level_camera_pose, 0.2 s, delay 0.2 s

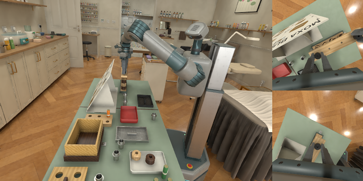R -75 402 1406, -1 100 0, 93 0 37, 28. L -63 403 1225, 0 100 0, 26 0 96, 28. Base. Camera 580, 4 42 91, 100 -9 0
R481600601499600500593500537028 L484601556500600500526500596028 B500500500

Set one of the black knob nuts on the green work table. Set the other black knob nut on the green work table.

R482600601500600500515500599020 L484601556500600500430500571022
